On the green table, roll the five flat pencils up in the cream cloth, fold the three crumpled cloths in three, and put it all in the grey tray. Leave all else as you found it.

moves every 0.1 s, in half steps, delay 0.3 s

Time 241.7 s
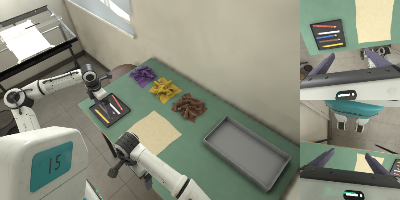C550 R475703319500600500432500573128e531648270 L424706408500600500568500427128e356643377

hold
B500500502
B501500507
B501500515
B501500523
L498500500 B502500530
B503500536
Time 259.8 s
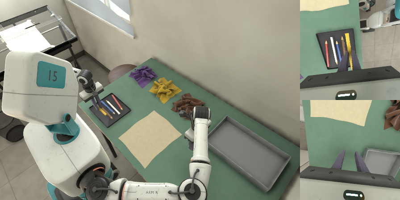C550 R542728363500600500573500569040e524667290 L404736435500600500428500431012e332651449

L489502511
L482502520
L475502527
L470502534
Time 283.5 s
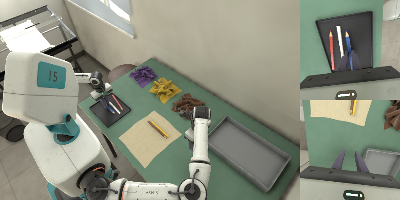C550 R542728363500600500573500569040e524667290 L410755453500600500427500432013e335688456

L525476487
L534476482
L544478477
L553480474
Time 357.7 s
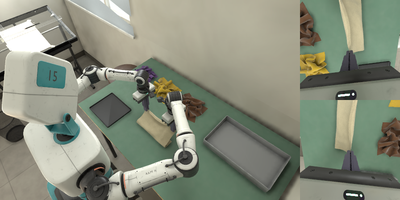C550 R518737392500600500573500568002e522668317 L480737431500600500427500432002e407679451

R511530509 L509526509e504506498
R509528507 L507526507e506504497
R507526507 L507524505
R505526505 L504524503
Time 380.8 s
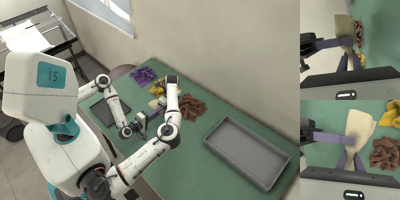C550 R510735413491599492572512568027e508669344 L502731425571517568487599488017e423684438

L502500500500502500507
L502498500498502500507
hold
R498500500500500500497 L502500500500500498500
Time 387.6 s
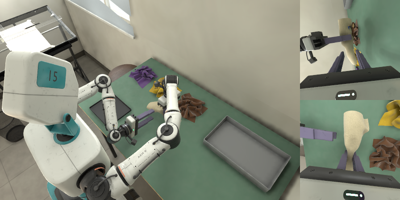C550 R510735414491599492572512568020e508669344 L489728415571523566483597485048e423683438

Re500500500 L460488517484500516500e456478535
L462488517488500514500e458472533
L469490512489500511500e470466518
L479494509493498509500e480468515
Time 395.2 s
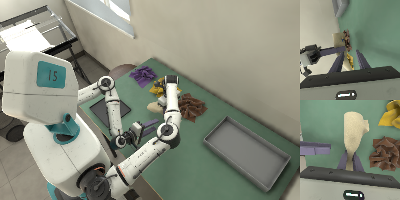C550 R510735414491599492572512568020e508669344 L494734401566541563471591472048e432676425

hold
L494498503
L485494508498500502500
R500502500 L475490513495500507500e485476524
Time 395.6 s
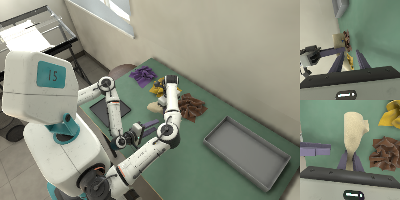C550 R510735414491599492572512568020e508669344 L494734400566541563470591472048e433677425

L466486518491500509500e479460527
R500502500 L458486521489500511500e473444527
R500502500 L452486524489500511500e467434528
R498502500 L451484526488500514500e458448535
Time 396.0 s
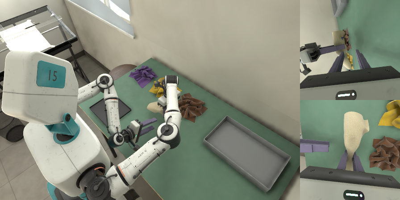C550 R510735414491599492572512568020e508669344 L490733402565545561467589469048e431674428

R498502500 L453486526488500516500e451468546
R498506498 L457490525488500514500e449480546
R498510496 L461494525488498514500
R495512495502500500500 L466498522486498516500
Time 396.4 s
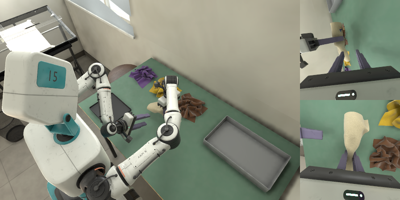C550 R510736414491599492572512568020e508670344 L480729408561556556459583462048e423662435

R491514491502500498500 L472500521486500518500
R489518489502500498500 L473500523484500518500
R486522488502500498500 L471500524482500520500
R484522486504500498500 L471500524481500522500
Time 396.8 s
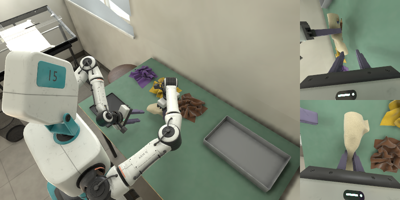C550 R509738413492599492572511568020e510670343 L471728413554568550450573453048e412659445

R484522486 L471500524479498523500
R484522484502500498500 L473500523477498523500
R484522484502500498500 L473500523477500525500
R484518486502500498500 L473500523477500525500
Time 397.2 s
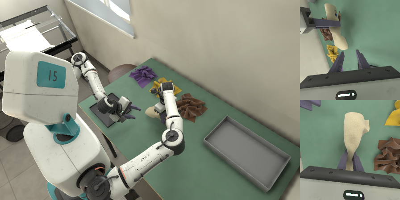C550 R506743410494600495573508568020e513672339 L465728418541582539440557444048e399658453

R484514486502500498500 L474500521479500525500
R482512484502500498500 L476500519479500523500
R484512484 L478500519480500520500
R482512484502500500500 L480502517482500520500
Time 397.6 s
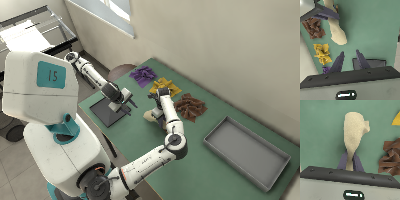C550 R502748406496600496573506568020e515673335 L459728423525594523431534436048e387659457

R480512480502500498500 L484500514484500518500e496502500
R479510478502500498500 L488500514486498516500e498500500
R480508480 L489500511490500513500
R480510482502500500500 L491500507493500509500
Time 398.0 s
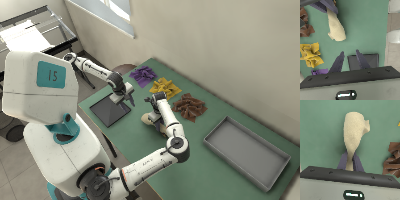C550 R498750403497600497573504568020e517674332 L454728427509599508427512432048e383662459

R480510482502500498500 L494500503497500504500
R482506484502500498500 L498500502498500502500
R486504486
R491504489
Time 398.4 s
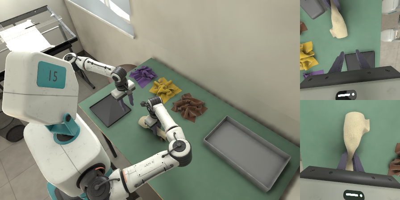C550 R493753398499600499573501569020e518674329 L452728429501600500427501432048e383662459

R493504495500500500500
hold
hold
hold
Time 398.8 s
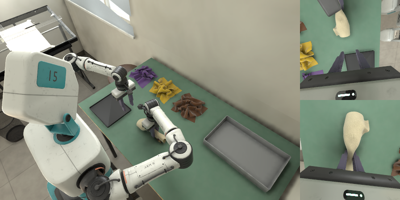C550 R491754396500600500573500569020e519674327 L452728429500600500427500432048e383662459

R500500498500500500540
hold
hold
hold
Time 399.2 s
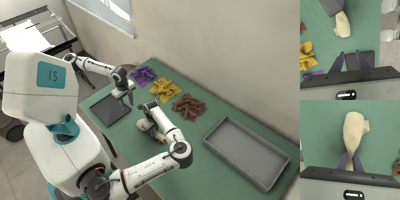C550 R490754396500600500573500569020e519674327 L452728429500600500427500432048e383662459

hold
hold
hold
hold
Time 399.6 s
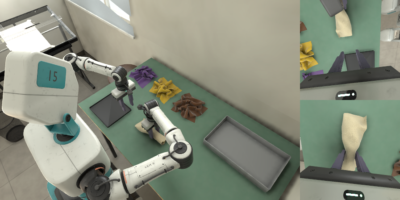C550 R490754395500600500573500569052e519674327 L452728429500600500427500432048e383662459

hold
hold
hold
hold
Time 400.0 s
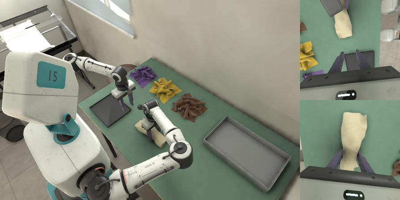C550 R490754395500600500573500569060e519674327 L452728429500600500427500432048e383662459

hold
R500498500500500500506
R500494500500500500511 L502500502
R500490500 L507500505
R500488500 L509500507
R502484500 L509500509
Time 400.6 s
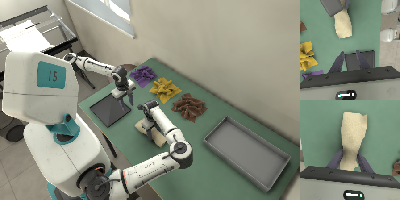C550 R490754395500600500573500569060e519674327 L452728429500600500427500432048e383662459

R502480500 L509500511
R502476500 L509500511
R504472498 L511500509
R508470497 L513502509
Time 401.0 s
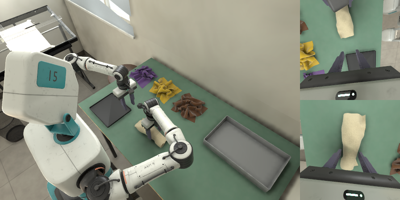C550 R491751395500600500573500569071e519673327 L454728431500600500427500432048e384662459

R510470497 L515504506
R510474497 L521504504
R510480497500500500497 L524506501
R514484496 L528510501
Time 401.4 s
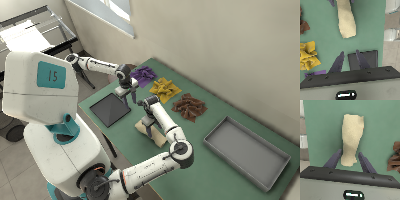C550 R492745395500600500573500569071e519670326 L456728433500600500427500432048e386663459

R519488494 L532512500
R527490493 L534512498
R533490492 L534512496
R537490490500500500497 L534512494
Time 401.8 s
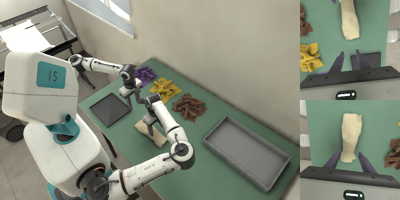C550 R495740394500600500573500569071e520668324 L462730433500600500427500432048e390664457

R541490489 L534512494500500498497
R541492491500500500497e504490481 L532510494
R541492491e504492481 L530510496
R537494492500500500497 L526510497
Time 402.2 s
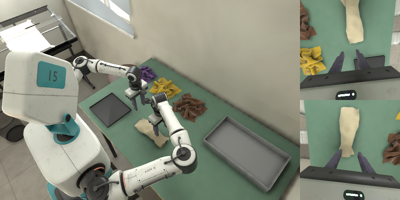C550 R502738392500600500573500568065e521668320 L470733432500600500427500432048e397665455

R531496492 L520508496
R521498493500500500497 L514506496
R514498496 L510504499e511492493
R508498499500500498497 Le505490495
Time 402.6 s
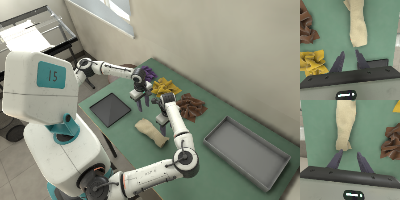C550 R511736390499600500573500569059e522667316 L476735431500600500427500432045e403667452

R502500500
R498500500500500500497
hold
R500502500500500500494
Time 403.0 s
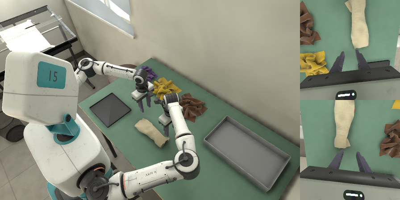C550 R514736389500600500573500569053e522667314 L478736431500600500427500432045e405666451

R500504500 L498504498
R498510500 L493510495500500500497
R496516500 L491516493
R494522501500500500494 L489522491
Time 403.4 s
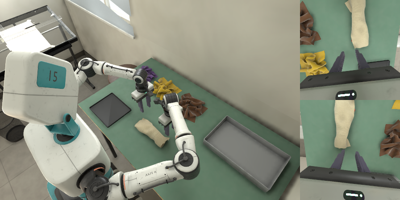C550 R513736389500600500573500569044e522667314 L478736431500600500427500432045e405666451

R494528501 L484528488
R494530501 L482532488500500502497
R492532499 L484532488
R494532499500500500497 L486530488
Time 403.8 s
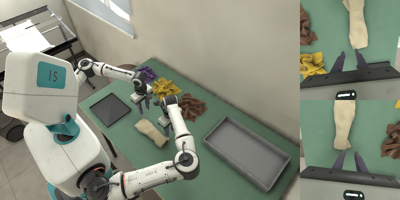C550 R513739389500600500573500569038e523668315 L476739429501600500427500432042e404667452

R496528500 L489528491
R496526500 L491526495
R498524498 L496524497
R498522498 L498522496
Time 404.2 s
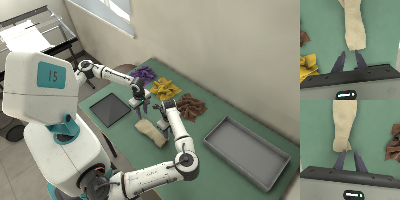C550 R511747389500600500573500569035e523672315 L472747426500600500427500432039e403670453

R500520498 L498520498
R498520498 L498520498
R498518498 L498520498
R500518500 L500518498
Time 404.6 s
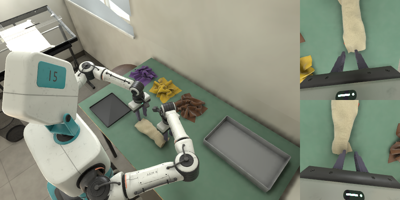C550 R511752389500600500573500569035e523674316 L471752426500600500427500432039e402673454

R500518500 L500516500
R498514498 L500514500
R500510498 L500510500
R500508498 L500506500
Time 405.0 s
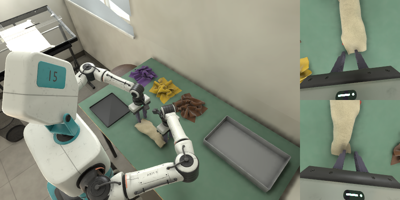C550 R510756389500600500573500569035e523676316 L471756425500600500427500432039e403676454

hold
hold
hold
hold
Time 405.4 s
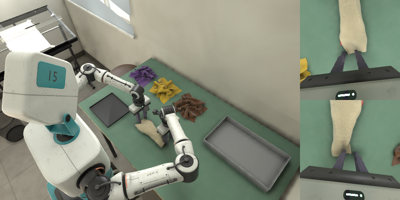C550 R510757389500600500573500569034e523677316 L471758425500600500427500432039e403677454

hold
hold
hold
hold
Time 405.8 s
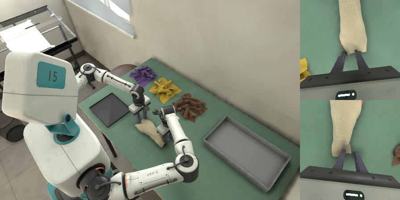C550 R510757389500600500573500569034e523677316 L471758425500600500427500432039e403677454

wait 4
R498508498500500500495 L498502498500500500495
R496508497 L496502497
R495506495 L495502495
R493508493 L495502495
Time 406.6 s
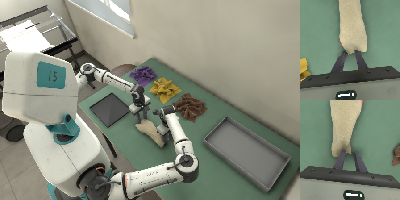C550 R510757389500600500573500569034e523677316 L471758425500600500427500432039e403677454

L496502497500500500495
R495506495498500500495 L496502497
R495506495 L496502497500500500495
R495506495500500500495 L496502497
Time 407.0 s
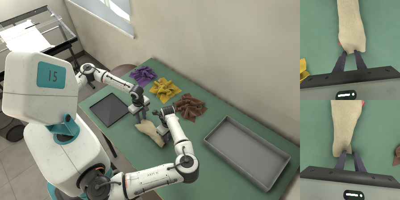C550 R510757388500600500573500569029e523677315 L470758425500600500427500432034e402677454

R495506495 L498502496500500500495
R495506495500500498495 L496502497
R493506493 L495502495500500500495
R493506491498500500496 L493502493
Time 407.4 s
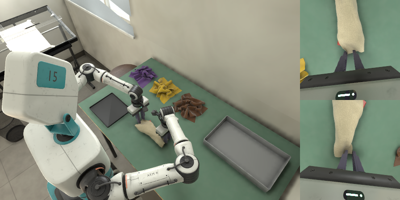C550 R509757387500600500573500569019e523677315 L469758424500600500427500432024e401677454

L495502495500500500496e500494500
R498506496500500500497
R500506498500500500500 L500502500500500500497
R500506498500500500497
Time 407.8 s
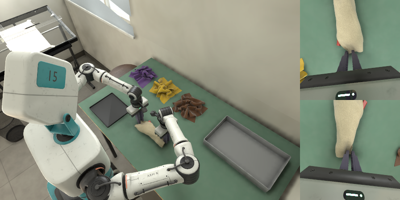C550 R508757386500600500573500569010e523677314 L468758422500600500427500432014e401677455

L502502500500500500497
R500506498
hold
hold
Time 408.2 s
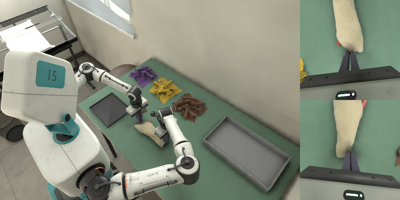C550 R507757386500600501573500568002e524676314 L467758422500600500427500432006e401676455

R500504498498500500505 L500500500
R500500498 L500496500
R500494496 L502490500
R500488496 L502486500
R500484498 L500482500
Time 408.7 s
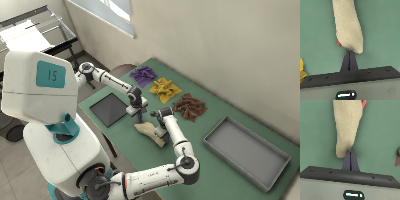C550 R507757386500600500573500568002e524676314 L467758422500600500427500432002e401676455

R500482498 L500480502
R500480496 L500480500
R500478496 L498480500
R498480496 L498482500
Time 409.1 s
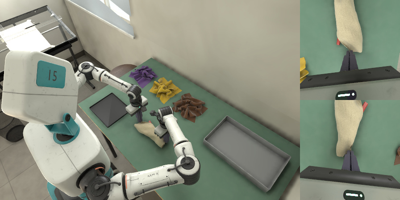C550 R507755385500600500573500568002e524675313 L467754422500600500427500432002e401675455

R498482496 L500482500
R498484496 L500482498
R497484494 L498484496
R495482491 L493484495
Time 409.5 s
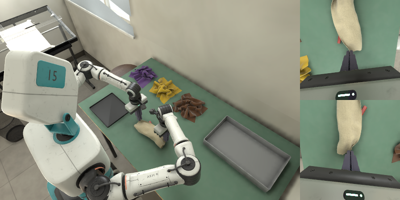C550 R507750385500600500573500569002e524673312 L467750422500600500427500432002e400673455

R491482489 L493482495
R489482489 L493480493
R491482489 L491482491
R490482487e499482490 L489482489
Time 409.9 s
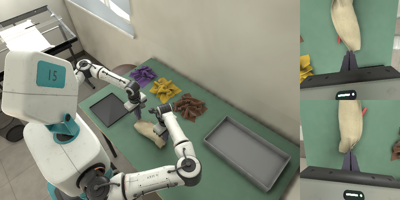C550 R506746383500600500573500568002e524672311 L466746421500600500427500432002e399671455

R490482487e499484488 L489482489e494484501
R488482487 L489484491
R490484487 L491486491
R491488489 L493488491
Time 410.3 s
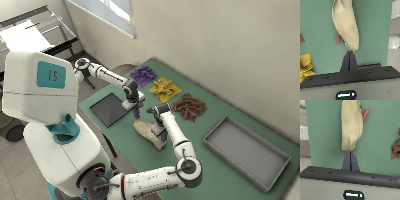C550 R504742380500600500573500568002e524669308 L464742419500600500427500432002e398669455

R493490491 L493490495
R495494495 L496492497
R496496497 L498496496
L498498498
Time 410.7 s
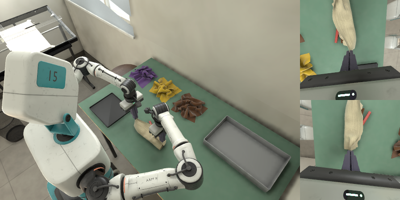C550 R502739378500600500573500568002e524667306 L462739417500600500427500432002e397666455

hold
hold
hold
hold
hold
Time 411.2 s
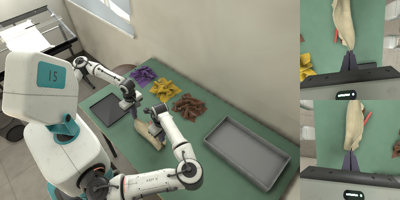C550 R501738377500600500573500568002e524667306 L462738417500600500427500432002e397666455

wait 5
R500498500 L500498498
R498496498 L498496498
R496492497 L496494497
R495490495 L493490495
R493488491 L493486493
R491486489 L493486493
R491484489 L491484491
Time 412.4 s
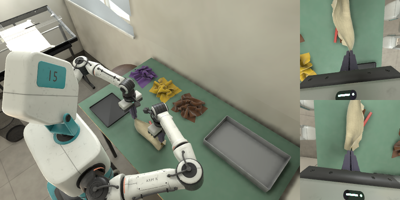C550 R500737377500600500573500568002e524666305 L461737416500600500427500432002e397665455

R489482489 L489480491
R488478487 L489478489
R488476487 L487478490
R486478486 L487478490
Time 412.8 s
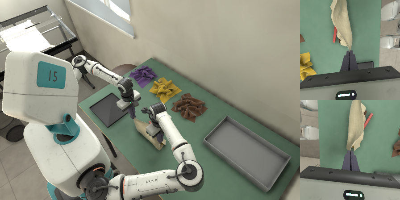C550 R499734375500600500573500568002e524665304 L459734415500600500427500432002e396664455

R486478486 L487478490
R486476486 L486476488
R486476488 L486476488
R488478487 L486478488e496482497
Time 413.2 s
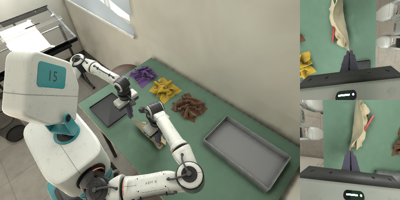C550 R496729372500600500573500568002e524663302 L457729412500600500427500432002e394661455

R488478485 L487478490e494480497
R488478487 L489480489
R489480489 L489480489
R489484489 L489482491
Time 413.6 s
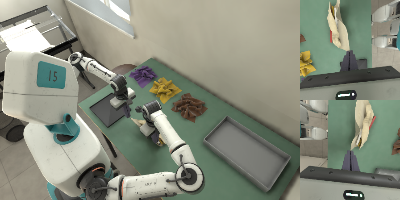C550 R493724369500600500573500568002e523661300 L454724410500600500427500432002e393658455

R491486489 L491484493
R493486491 L493488493
R493488495 L493490495
R496492497 L496492497
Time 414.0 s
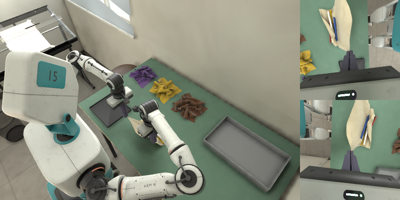C550 R490720366500600500573500568002e523658298 L451720407500600500427500432002e392655455

R498496498 L498494496
R500498498
hold
R500500500
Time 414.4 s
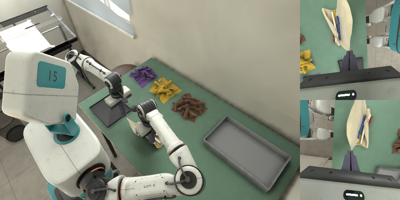C550 R489717365500600500573500568002e522657298 L450717406500600500427500432002e392654454

hold
hold
hold
hold
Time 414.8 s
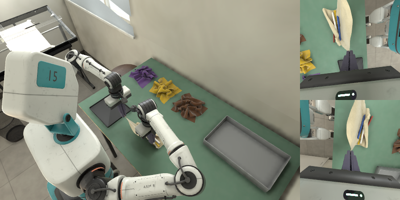C550 R489717364500600500573500568002e522657298 L449717406500600500427500432002e392654454

hold
hold
hold
hold
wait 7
